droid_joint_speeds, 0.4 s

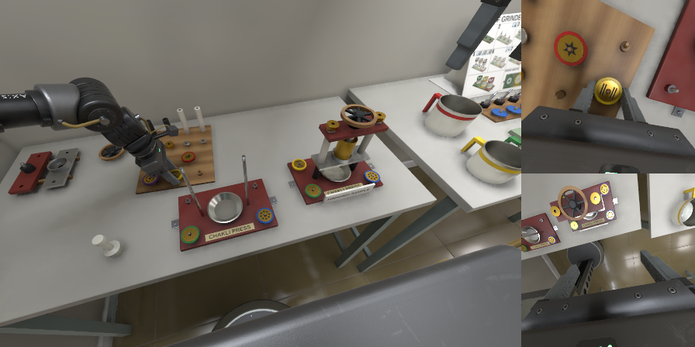R joints -1 147 19 108 -80 58 124, 358 -428 409, 0 0 -100, 0 -100 0, 110. L joints 101 23 -119 88 -51 16 -106, 586 146 25, 3 -26 -97, -99 -10 0, 46. Torso joints 666. Base. Camera 124 -19 536, 61 -15 -78, -24 -97 0

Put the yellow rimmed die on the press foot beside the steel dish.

[0.00, 0.00, 0.00, 0.00, 0.00, 0.00, 0.00, 0.00, 0.16, 0.05, 0.08, 0.18, -0.11, 0.04, 0.14, 0.68, 0.000, 0.000, 0.000, 0.000]
